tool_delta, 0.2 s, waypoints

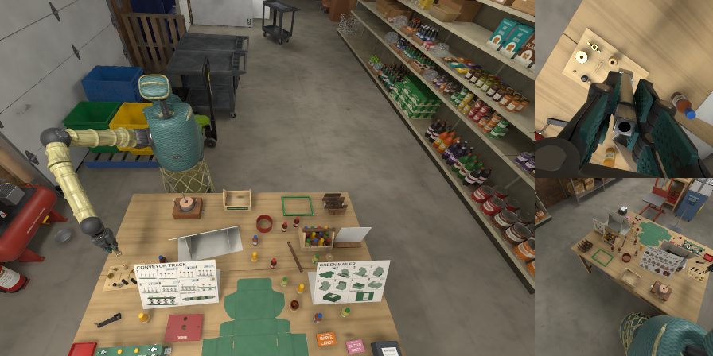R -774 1244 549, -1 100 -1, 90 1 43, 18. Base. Camera 1518, 4 75 66, 100 -6 0

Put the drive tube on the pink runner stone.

R532556486499501483490 B500500500
